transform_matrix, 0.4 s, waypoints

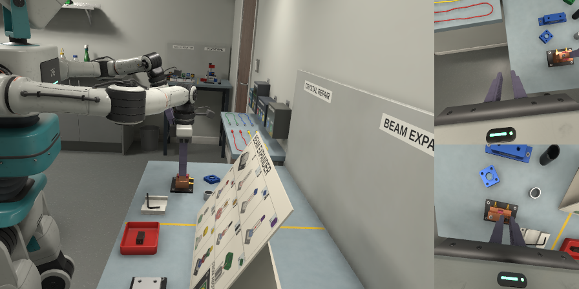R 525 -21 66, 0 0 -100, -11 -99 0, 16. L 521 251 151, 34 -5 -94, -15 -99 0, 24. Base. Camera 390 -1026 497, 23 92 -31, 97 -22 6
right matrix: 0.994 -0.111 0.001 0.525 -0.111 -0.994 0.004 -0.021 0.000 -0.004 -1.000 0.066; gripper: 0.016
left matrix: 0.928 -0.153 0.340 0.521 -0.144 -0.988 -0.052 0.251 0.344 0.000 -0.939 0.151; gripper: 0.024
base: 0.000 0.000 0.000

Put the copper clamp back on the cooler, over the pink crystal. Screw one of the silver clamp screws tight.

right matrix: 0.674 0.739 -0.002 0.526 0.739 -0.674 0.001 -0.021 0.000 -0.003 -1.000 0.067
left matrix: 0.926 -0.162 0.341 0.521 -0.152 -0.987 -0.055 0.251 0.345 -0.001 -0.939 0.150
base: 0.000 0.000 0.001
